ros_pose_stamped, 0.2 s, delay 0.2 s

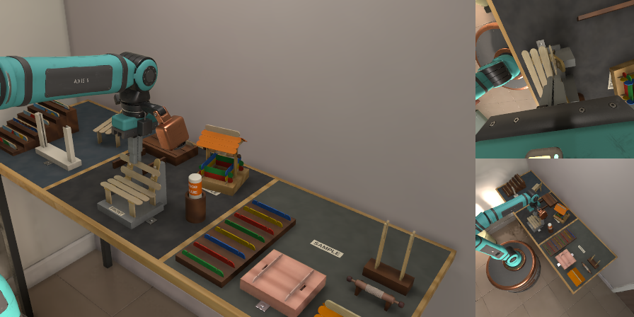R 467 103 133, -9 -1 -100, 99 13 -9, 1. Camera -119 -835 735, 63 61 -48, 71 -70 4
pose: {position: {x: 0.4674, y: 0.1031, z: 0.1326}, orientation: {x: -0.659, y: -0.751, z: 0.036, w: 0.030}}
gripper: {position: 0.0010}

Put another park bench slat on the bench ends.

pose: {position: {x: 0.4713, y: 0.1037, z: 0.1172}, orientation: {x: -0.658, y: -0.749, z: 0.060, w: 0.051}}
gripper: {position: 0.0000}
